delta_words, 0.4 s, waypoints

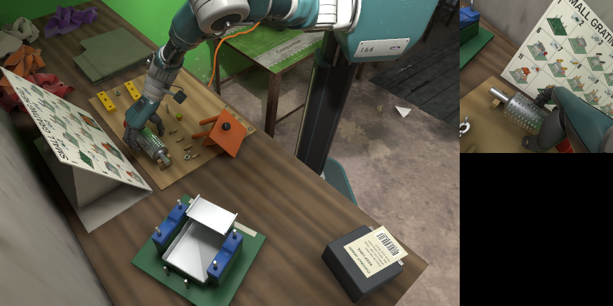R -254 701 640, 1 100 -1, -77 0 -64, 68, tips 15 5 125, 23 88 125, 7 88 125, -10 40 66, -21 39 60. Base. Camera 1556, -1 77 64, 100 2 0

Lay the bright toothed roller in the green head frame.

R right 0 tipaway 0 close 14t500507500i500491500m500492500r500500500l501499500 B500500500
